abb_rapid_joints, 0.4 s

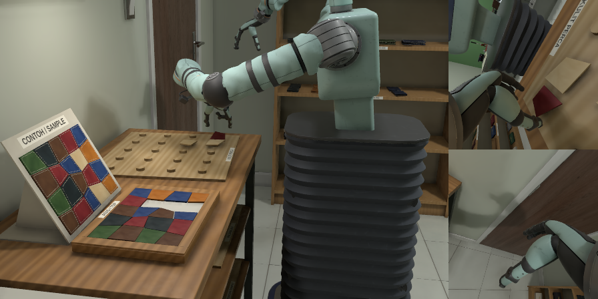R joints 32 142 -25 140 102 -51 90, 361 -378 274, 0 0 -100, 91 -42 0, 81, tips 13 -10 103, 18 89 104, 3 90 105. L joints 70 18 -59 74 140 -116 -80, 404 -44 59, 3 -30 -95, 100 4 2, 41, tips 12 -2 104, 13 -76 106, 5 -37 62. Torso joints 250. Base. Camera 88 1537 486, 18 -94 -30, -98 -18 0
T_ROB_R: MoveAbsJ [31.7,141.9,-25.1,139.8,102.1,-50.9,90.3], vmax, fine, tool0;
T_ROB_R: g_MoveTo 80.6;
T_ROB_R: Set_thumb [12.6,-10.4,103.3];
T_ROB_R: Set_index [17.8,89.0,104.3];
T_ROB_R: Set_middle [3.4,89.6,105.3];
T_ROB_L: MoveAbsJ [69.9,18.3,-58.8,74.2,140.2,-115.5,-79.8], vmax, fine, tool0;
T_ROB_L: g_MoveTo 41.4;
T_ROB_L: Set_thumb [12.3,-2.4,104.4];
T_ROB_L: Set_index [12.7,-76.1,105.7];
T_ROB_L: Set_middle [5.5,-36.7,61.8];
Set_torso [250.2];
Set_base [0.0,0.0,0.0];

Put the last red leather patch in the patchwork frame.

T_ROB_R: MoveAbsJ [31.6,141.8,-25.1,139.7,102.1,-50.9,90.3], vmax, fine, tool0;
T_ROB_L: MoveAbsJ [70.6,15.1,-59.3,70.2,139.5,-116.8,-82.4], vmax, fine, tool0;
T_ROB_L: g_MoveTo 41.3;
T_ROB_L: Set_thumb [12.3,-2.5,104.4];
T_ROB_L: Set_index [12.7,-76.2,105.7];
T_ROB_L: Set_middle [5.5,-36.8,61.7];
Set_base [-0.1,0.0,0.0];
